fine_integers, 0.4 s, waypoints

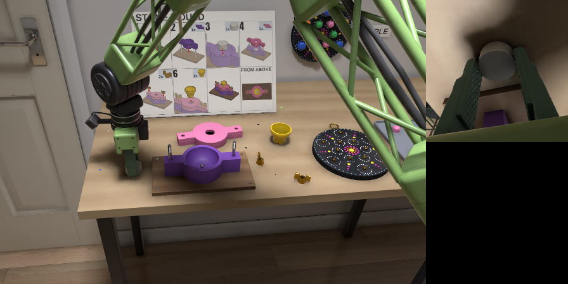R 862 213 12, 0 0 -100, 87 -49 0, 37. Base. Camera 216 464 605, 63 -48 -60, -59 -81 3
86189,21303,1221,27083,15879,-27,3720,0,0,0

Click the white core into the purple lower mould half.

85660,20613,7046,27085,15876,-23,2755,-1,0,4
